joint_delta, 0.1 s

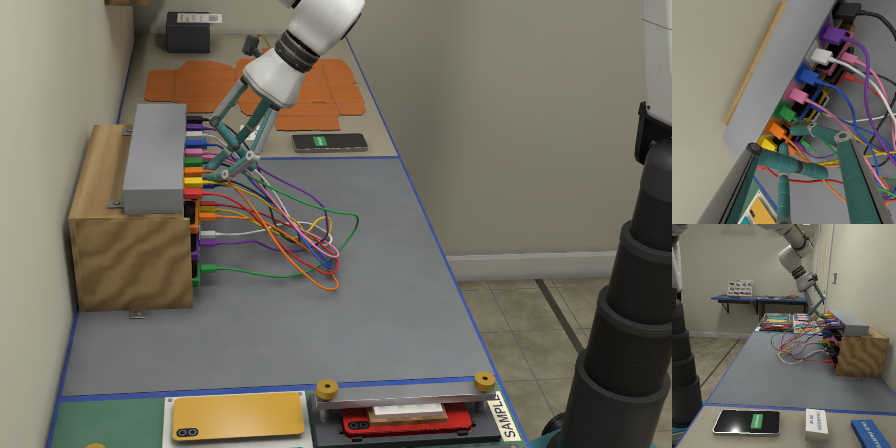R joints 98 51 -107 98 -123 68 78, 669 -291 1033, 54 -22 -81, -75 30 -59, 46, tips 0 53 154, 15 9 200, -15 8 200. Torso joints 459. Base. Camera 1068 762 1596, -44 -74 -50, -87 48 5

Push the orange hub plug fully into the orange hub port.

R505503502505504506499500i500500500m500499500
